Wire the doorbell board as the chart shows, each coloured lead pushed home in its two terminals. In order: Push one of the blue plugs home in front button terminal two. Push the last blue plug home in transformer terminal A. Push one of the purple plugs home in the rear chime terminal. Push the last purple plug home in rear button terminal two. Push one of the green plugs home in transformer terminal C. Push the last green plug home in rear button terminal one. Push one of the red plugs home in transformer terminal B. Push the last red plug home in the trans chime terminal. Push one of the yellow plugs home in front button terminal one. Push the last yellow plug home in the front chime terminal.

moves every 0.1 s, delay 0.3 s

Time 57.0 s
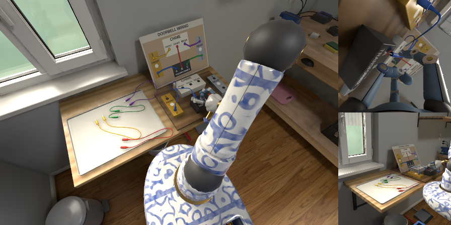C557 R540650373449550570463414535043t500528601i526515646m474515645e550541315

R501500500t500489513i509505497m491506497
R503499497t500463528i504503490m495503490
R504497494t500455528i500500486m500500486
R504493494499500499500i495497490m505497490
R504491495496500497500i492496495m508496495
R501493497489501492500i491495499m509495499
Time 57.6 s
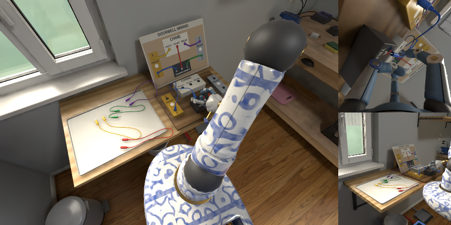C557 R541650372449550570463414535035t500507622i530517640m470517640e550541314

R499495500482501488500i490494499m510494499
R497497503476501484500t500504498i494496496m506496496
R497499505472501481500t500499500i498499499m502499499
R496500508472502480500t500499499i497498498m503498498
R495502511472502480500t500504497i489494495m511494495
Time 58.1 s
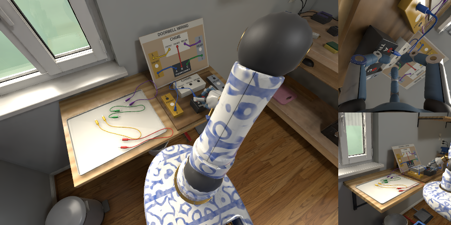C557 R542647370460573555451432555023t500482632i518510632m483510632e538532302

R494505512472502480500t500500501i499500502m501500502e468509528
R496507510476502482500t500503499i497498499m503498499e469513532
R497506505483502486500t500497503i505503504m495503504
R500504501490501492500i503502502
R500502500m497502502
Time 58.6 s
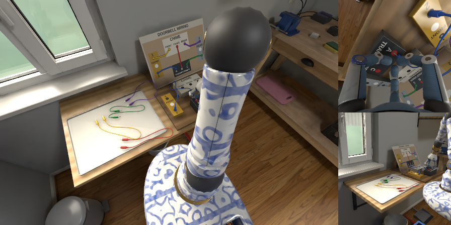C557 R540649374491599512438485577014t500484631i513507631m487507631e524534307

hold
hold
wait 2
R500497500t500499500i501500500
R499493500500501500500m499500500
R496490503499504500500
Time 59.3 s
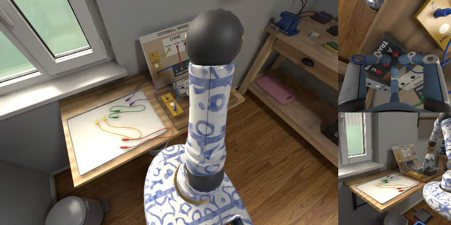C557 R539651374498600503438496578020t500482633i515509632m484509633e520536312

R493488507498506499500
R493490508498506499500
R493494506499506499500
R496497503
R499499501
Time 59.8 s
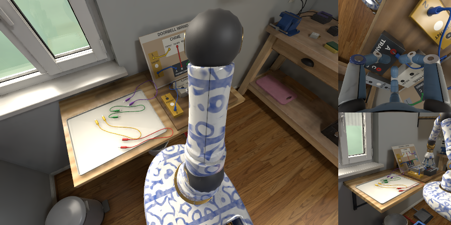C557 R537646376499600502443498582022t500481633i516509633m484509633e519536311

hold
hold
hold
Rt500511507
Rt500516501
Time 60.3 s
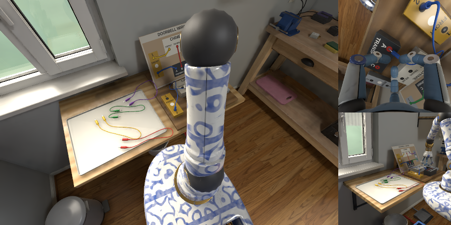C557 R536645377500600501447499585022t500481633i516509633m484509633e518536311

Rt500522490
Rt500524484
Rt500522482
Rt500519480
Rt500516480
hold
